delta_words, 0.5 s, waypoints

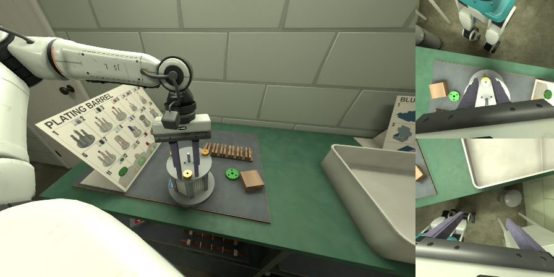R 462 200 -7, 0 100 0, 85 0 -53, 128. L -57 323 256, 2 99 -15, -99 0 -13, 37. Head 32 38. Camera 490, 0 62 79, 100 0 0

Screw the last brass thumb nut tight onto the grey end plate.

R right 0 tipaway 0 L left 2 down 3 away 1 tipaway 8 ccw 38 tipleft 4
